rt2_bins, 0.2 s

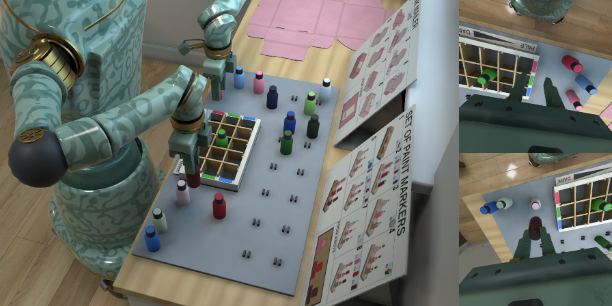R 434 -258 166, 1 0 -100, 0 100 0, 20. L 401 49 115, 0 -1 -100, 0 100 -1, 36. Base. Camera 718 -927 983, -19 65 -74, 96 28 -1

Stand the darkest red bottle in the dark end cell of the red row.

0 117 160 128 128 128 128 218 116 161 128 128 128 128 172 128 128 128
